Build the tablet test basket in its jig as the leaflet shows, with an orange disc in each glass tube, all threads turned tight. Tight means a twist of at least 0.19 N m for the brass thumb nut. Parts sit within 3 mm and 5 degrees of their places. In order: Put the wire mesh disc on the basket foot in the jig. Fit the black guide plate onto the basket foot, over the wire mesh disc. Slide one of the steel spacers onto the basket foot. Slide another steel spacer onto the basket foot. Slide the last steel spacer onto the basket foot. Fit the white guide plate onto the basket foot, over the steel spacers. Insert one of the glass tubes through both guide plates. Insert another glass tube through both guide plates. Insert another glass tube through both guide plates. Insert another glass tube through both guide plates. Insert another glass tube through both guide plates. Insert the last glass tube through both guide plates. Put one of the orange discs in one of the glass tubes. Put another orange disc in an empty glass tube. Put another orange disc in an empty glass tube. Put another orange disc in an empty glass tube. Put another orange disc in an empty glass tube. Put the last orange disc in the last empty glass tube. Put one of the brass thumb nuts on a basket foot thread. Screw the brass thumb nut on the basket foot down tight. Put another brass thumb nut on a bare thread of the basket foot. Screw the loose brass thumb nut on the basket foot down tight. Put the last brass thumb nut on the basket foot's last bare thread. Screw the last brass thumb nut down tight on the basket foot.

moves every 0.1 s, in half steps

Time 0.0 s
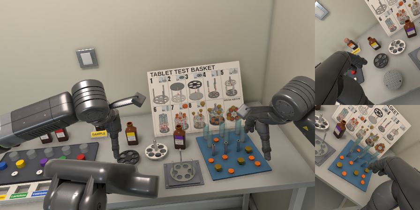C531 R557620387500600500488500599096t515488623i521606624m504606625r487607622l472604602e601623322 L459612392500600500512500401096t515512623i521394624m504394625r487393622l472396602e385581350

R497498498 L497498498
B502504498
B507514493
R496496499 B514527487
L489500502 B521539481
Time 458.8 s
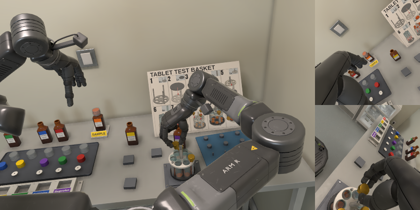C531 R499639415500600500400500490017t515530625i524563625m506562625r490542556l478541551e551590351 L432579411500600500498500400096t515512623i521394624m504394625r487393622l472396602e361567383

R476564495e498520506
R490546497e500512500
R495522496e501508498
R497504498e501506498
Rt500511497i500495499
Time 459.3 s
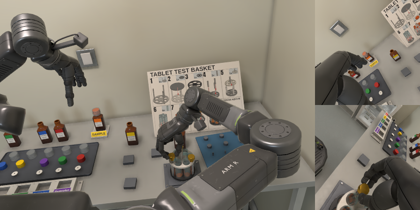C531 R496649415500600500400500491017t515530625i523563625m506562625r490543556l478542551e551593351 L433579411500600500498500400096t515512623i521394624m504394625r487393622l472396602e361567383

hold
hold
hold
R500502500
R500508503
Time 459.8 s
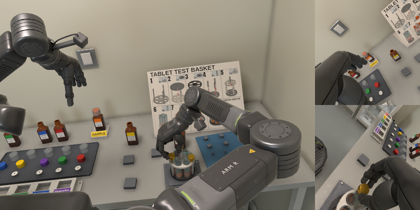C531 R496650415500600500400500491017t515530624i524563625m506562625r490543556l478542551e551594351 L433579411500600500498500400096t515512623i521394624m504394625r487393622l472396602e361567383

R499510502
R498510499
R498508499
R498508499
R498504499
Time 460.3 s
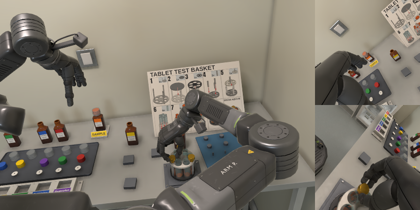C531 R496653415500600500400500491017t515530624i524563625m506562625r490543556l478542551e551595352 L433579411500600500498500400096t515512623i521394624m504394625r487393622l472396602e361567383

hold
hold
R500500497500540500500
R501500498500578500500
R502500497500594500500e537486435
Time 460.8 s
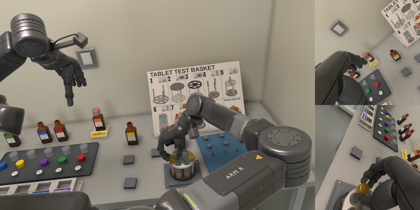C531 R496653415500600500401500517017t515531624i524563625m506562625r490543556l478542551e554595346 L432579411500600500498500400096t515512623i521394624m504394625r487393622l472396602e361567383

R501500498500594500500
R500500497500588500500
R500500497500580500500
R500500497502568501500t499510497m500493497
R498500499502542501500
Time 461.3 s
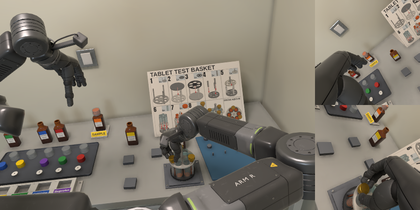C531 R496653415500600500441500580017t515531624i524563625m506562625r490543556l478542551e559592336 L433579411500600500498500400096t515512623i521394624m504394625r487393622l472396602e361567383

hold
hold
hold
R498500499501498498500t500507498i499497499m500496498
R497500498500490497500t500502500i500499500m500499500
R498500499498466499500t500499500i500501500m500501500
